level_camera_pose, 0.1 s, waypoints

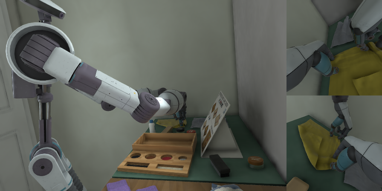R 230 453 1389, 0 100 1, 33 -1 95, 9, tips 21 38 154, 23 80 156, 8 54 93. L 238 454 1550, 0 100 0, -100 0 -2, 16, tips 22 -38 154, 22 -94 154, 8 -55 93. Base. Camera 475, -2 15 99, 99 13 0
R557613597500600501533499595009t500500500i500500500m500500500 L560613638500600500400500498016t500500500i500500500m500500500 B500500500

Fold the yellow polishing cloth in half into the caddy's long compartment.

R557614598500600500533500595000t501509498i502485497m500500498 L559614637500600500400500498000t502478492i504529494m500500494
